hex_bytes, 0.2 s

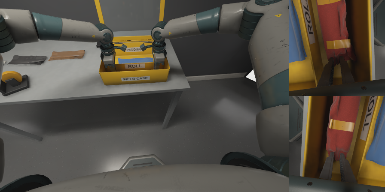R 74 508 540, 0 100 0, -10 0 99, 18. L -185 508 520, 0 100 0, 10 0 -99, 18. Base. Head -6 54. Camera 1385, 0 82 58, 100 0 0

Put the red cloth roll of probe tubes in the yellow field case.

8018027FB800800800C9D8017F87EF80580D800C9E800800800800800
